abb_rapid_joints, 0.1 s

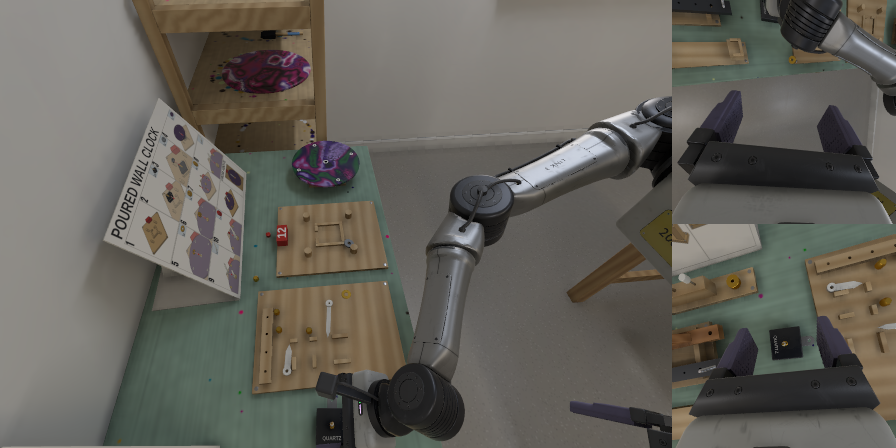R joints 78 -5 -88 55 -146 73 77, 712 77 83, 70 -12 -70, -15 -99 1, 74. L joints 70 52 -46 128 81 -88 -129, 467 192 274, 43 -39 -81, -35 -90 25, 94. Torso joints 341. Base. Camera 719 145 659, -11 -61 -79, -98 18 1
T_ROB_R: MoveAbsJ [78.0,-5.2,-87.6,54.6,-146.0,72.5,77.3], vmax, fine, tool0;
T_ROB_R: g_MoveTo 74.0;
T_ROB_L: MoveAbsJ [70.4,52.4,-45.6,127.7,81.0,-88.0,-128.5], vmax, fine, tool0;
T_ROB_L: g_MoveTo 94.0;
Set_torso [341.3];
Set_base [0.0,0.0,0.0];

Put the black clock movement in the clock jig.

T_ROB_R: MoveAbsJ [77.7,-5.3,-87.4,54.2,-146.0,72.0,77.4], vmax, fine, tool0;
T_ROB_L: MoveAbsJ [70.4,52.5,-45.5,127.7,81.0,-88.0,-128.6], vmax, fine, tool0;
Set_base [0.0,0.2,0.0];
